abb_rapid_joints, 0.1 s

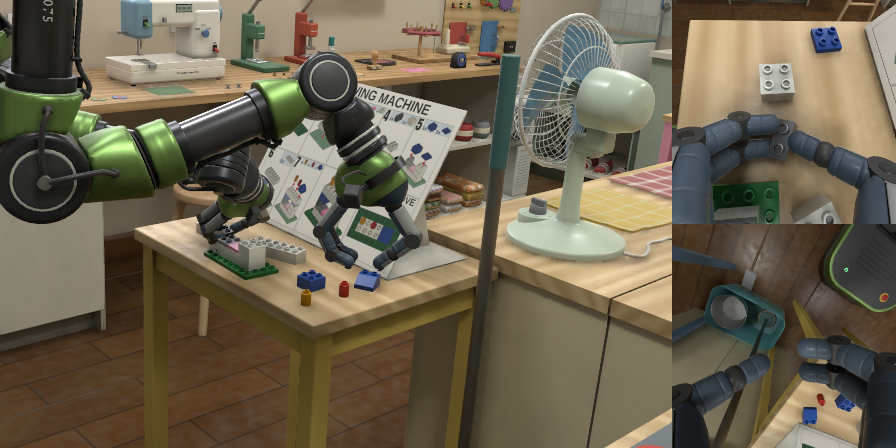R joints 16 -12 123 157 79 36, 400 -359 907, -1 1 -100, -59 81 1, 22, tips 0 -20 130, 12 19 130, -12 19 130. L joints -38 5 76 124 66 32, 498 103 795, 12 64 -76, 99 -14 3, 8, tips 0 12 126, 12 -12 131, -12 -14 131. Torso joints 678. Base. Camera -342 -1149 1323, 62 72 -32, 77 -64 6
T_ROB_R: MoveAbsJ [16.3,-12.4,123.2,156.5,78.7,35.8], vmax, fine, tool0;
T_ROB_R: g_MoveTo 21.8;
T_ROB_R: Set_thumb [0.0,-19.9,129.7];
T_ROB_R: Set_index [11.5,19.0,130.5];
T_ROB_R: Set_middle [-11.5,19.1,130.4];
T_ROB_L: MoveAbsJ [-37.9,5.4,76.3,123.8,66.1,32.2], vmax, fine, tool0;
T_ROB_L: g_MoveTo 8.0;
T_ROB_L: Set_thumb [0.0,11.7,126.4];
T_ROB_L: Set_index [11.5,-12.4,131.3];
T_ROB_L: Set_middle [-11.5,-14.5,131.0];
Set_torso [677.9];
Set_base [0.0,0.0,0.0];

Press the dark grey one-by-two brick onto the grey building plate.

T_ROB_R: Set_thumb [0.0,-20.1,129.8];
T_ROB_R: Set_index [11.5,19.3,130.6];
T_ROB_R: Set_middle [-11.5,19.3,130.6];
T_ROB_L: MoveAbsJ [-40.7,0.1,81.9,117.7,60.3,34.3], vmax, fine, tool0;
T_ROB_L: g_MoveTo 0.0;
T_ROB_L: Set_thumb [0.0,0.5,120.8];
T_ROB_L: Set_index [11.5,1.4,122.9];
T_ROB_L: Set_middle [-11.5,-0.6,122.9];
Set_base [0.2,0.1,0.0];
